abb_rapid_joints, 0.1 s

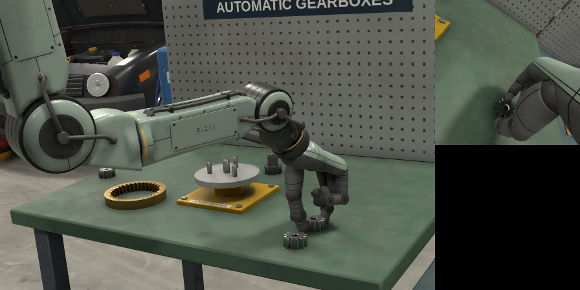R joints 25 0 92 6 -56 -10, 546 -175 20, 0 0 -100, 96 -28 -1, 23, tips 19 26 148, 20 83 150, 8 52 90, -13 48 80. Torso joints 788. Base. Camera -439 -682 456, 79 57 -25, 56 -82 -8
MoveAbsJ [25.0,-0.2,92.3,6.4,-55.9,-10.5], vmax, fine, tool0;
g_MoveTo 22.5;
Set_thumb [19.5,26.2,148.3];
Set_index [20.0,83.2,150.0];
Set_middle [7.6,52.4,89.6];
Set_ring [-13.4,48.3,79.7];
Set_torso [788.0];
Set_base [0.0,0.0,0.0];

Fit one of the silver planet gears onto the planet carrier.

g_MoveTo 3.2;
Set_thumb [20.5,44.0,145.2];
Set_index [21.6,68.9,146.4];
Set_middle [7.6,52.4,85.6];
Set_ring [-13.4,48.3,75.8];
Set_base [0.2,0.0,0.0];
